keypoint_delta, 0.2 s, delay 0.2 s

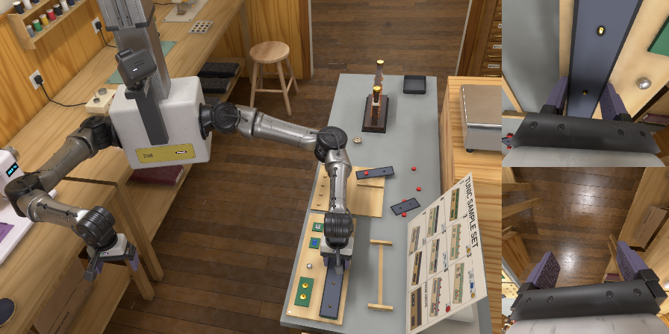R -504 1007 767, 0 100 0, -100 0 -1, 94. L 125 1216 874, 0 100 0, -96 0 26, 54. Base. Camera 1243, -8 66 74, 99 12 0

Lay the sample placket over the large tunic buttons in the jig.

R500500500 L500488499506500499494500503 B500500500
